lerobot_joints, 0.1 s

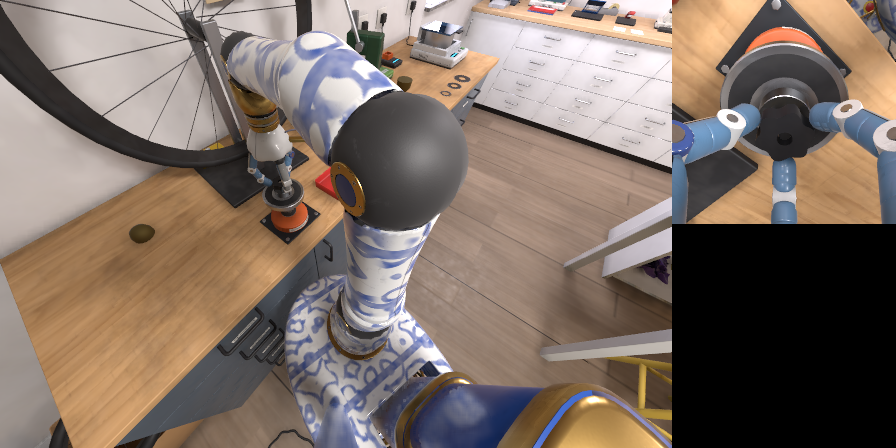R joints 0 -2 -1 104 0 78 -119, 407 -1 158, 0 1 -100, -48 88 1, 39, tips 0 -27 147, 25 14 147, -24 14 146. Torso joints 442. Base. Camera -1 111 554, 47 -32 -83, -57 -82 0
{"j1.pos": -0.5, "j2.pos": -2.3, "j3.pos": -1.0, "j4.pos": 104.1, "j5.pos": 0.5, "j6.pos": 78.2, "j7.pos": -119.4, "grip.pos": 28, "thumb_x.pos": 0.0, "thumb_y.pos": -26.9, "thumb_z.pos": 147.1, "index_x.pos": 24.6, "index_y.pos": 13.7, "index_z.pos": 146.5, "middle_x.pos": -23.8, "middle_y.pos": 14.0, "middle_z.pos": 146.5, "t1.pos": 441.7, "forward.pos": 0.0, "left.pos": 0.0, "turn_left.pos": 0.0}

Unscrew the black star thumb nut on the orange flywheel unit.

{"j1.pos": 0.3, "j2.pos": -2.3, "j3.pos": -0.4, "j4.pos": 104.0, "j5.pos": 0.7, "j6.pos": 78.2, "j7.pos": -90.1, "grip.pos": 37, "thumb_x.pos": 0.0, "thumb_y.pos": -33.4, "thumb_z.pos": 146.6, "index_x.pos": 29.5, "index_y.pos": 16.6, "index_z.pos": 146.5, "middle_x.pos": -28.2, "middle_y.pos": 16.9, "middle_z.pos": 146.4, "t1.pos": 441.7, "forward.pos": 0.0, "left.pos": 0.0, "turn_left.pos": 0.0}
